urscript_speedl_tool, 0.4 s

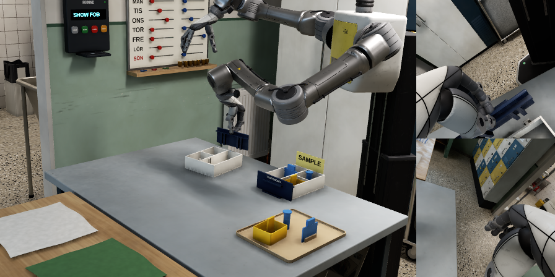R -24 268 2069, 0 100 0, -99 0 -15, 104, tips 9 -10 133, 25 112 135, 7 113 135, -11 113 131. L 112 554 1909, -10 99 -7, -65 -12 -75, 0, tips 17 -43 134, 25 -59 132, 10 -59 131, -11 -43 71. Base. Camera 676, 1 29 96, 100 -3 0

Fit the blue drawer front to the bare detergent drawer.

speedl(in_tool([0.000, 0.000, 0.000, 0.00, 0.00, 0.00]), a=5) # right
rq_move(0) # right
set_thumb([0.000, 0.000, 0.000]) # right
set_index([0.000, 0.000, 0.000]) # right
set_middle([0.000, 0.000, 0.000]) # right
set_ring([0.000, 0.000, 0.000]) # right
speedl(in_tool([-0.001, 0.019, 0.009, 0.00, 0.00, 0.00]), a=5) # left
rq_move(255) # left
set_thumb([0.000, 0.000, 0.000]) # left
set_index([0.000, 0.000, 0.000]) # left
set_middle([0.000, 0.000, 0.000]) # left
set_ring([0.000, 0.000, 0.000]) # left
set_base([0.000, 0.000, 0.000])
